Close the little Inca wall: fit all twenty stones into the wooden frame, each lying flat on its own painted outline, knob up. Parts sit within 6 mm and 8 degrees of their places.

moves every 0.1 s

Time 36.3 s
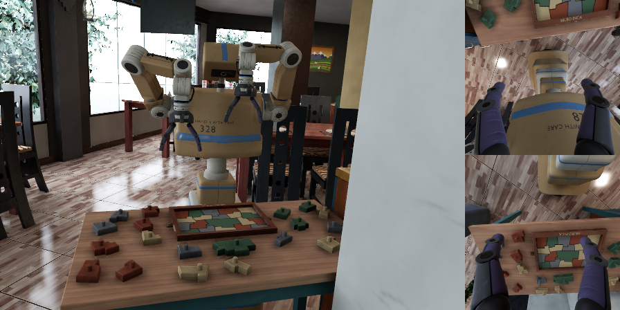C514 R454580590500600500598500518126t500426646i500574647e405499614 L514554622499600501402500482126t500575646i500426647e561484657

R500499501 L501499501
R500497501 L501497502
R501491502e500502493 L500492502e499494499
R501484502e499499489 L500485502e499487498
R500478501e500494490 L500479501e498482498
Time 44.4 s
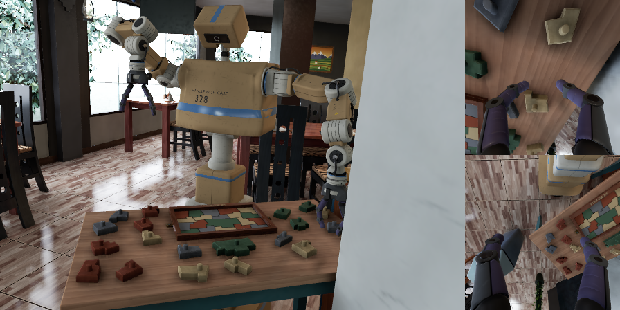C514 R412545590500600500591500459126t500426646i500574647e382471636 L584621511500600500559500419045t500531646i500470647e592519556

hold
L496494500500499500500
L490491498
L477492492500497500500
L466496488500495500500
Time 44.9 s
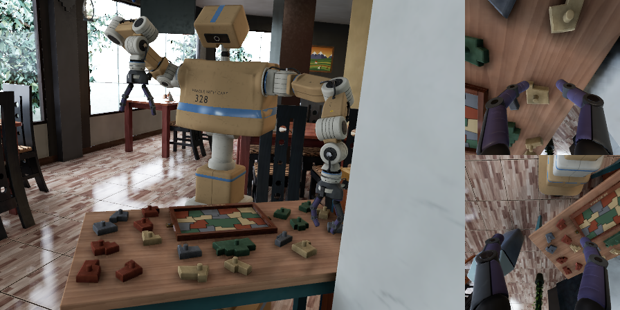C514 R412545590500600500591500459126t500426646i500574647e382471636 L577619508500600500562500422045t500531646i500470647e589518554

L460498486500494500500
L462499486500494500500
L472502490500496500500
L485505496
L494503499
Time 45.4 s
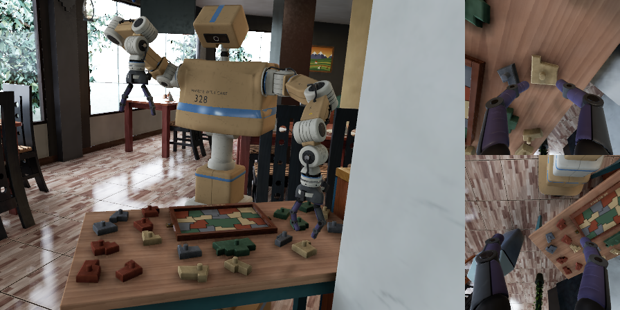C514 R412546590500600500591500459126t500426646i500574647e383471635 L562621502500600500567500426045t500531646i500469647e575522548

hold
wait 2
L500498502
hold
L501498503
hold
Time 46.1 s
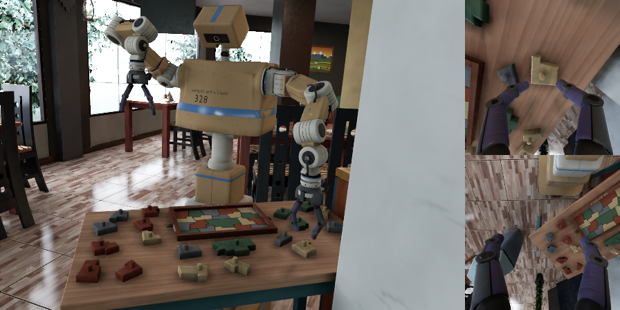C514 R412546590500600500591500459126t500426646i500574647e383471635 L563621502500600500567500426045t500531646i500469647e574522548

hold
hold
L500500502t500495500i500505500
L500503502
L500506502t500494500i500505500
L499508502t500494500i500505500
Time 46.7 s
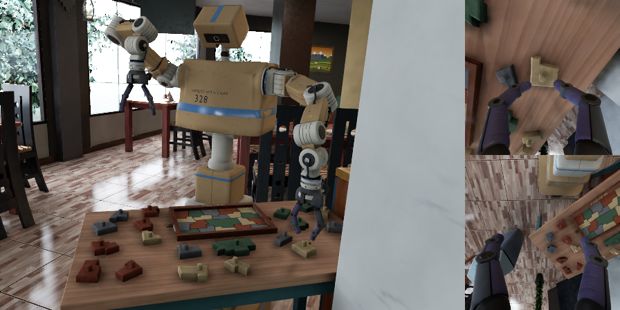C514 R412545590500600500591500459126t500426646i500574647e382471635 L563623502500600500567500426036t500526646i500474647e574524548

L499510502t500494500i500505500
L499510502t500494500i500505500
L499508501t500494500i500505500
L500506501t500495500i500505500
L500504502t500494500i500505500
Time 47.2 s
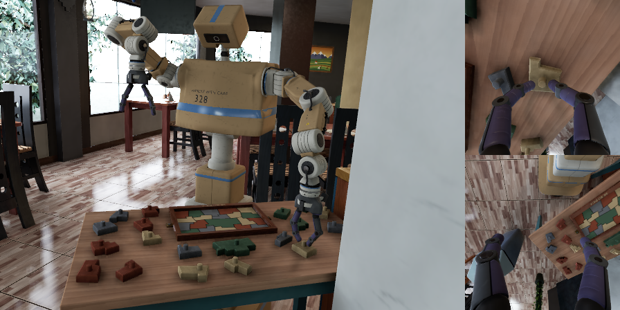C514 R412545590500600500591500459126t500426646i500574647e383471635 L563629502500600500567500426020t500517646i500481647e571528548

Lt500495500i500505500
L500499502t500495500i500505500
Lt500495500i500505500
Lt500497500i500501500
Lt500495498i500508497
L499499502500499500500t500491495i500515493
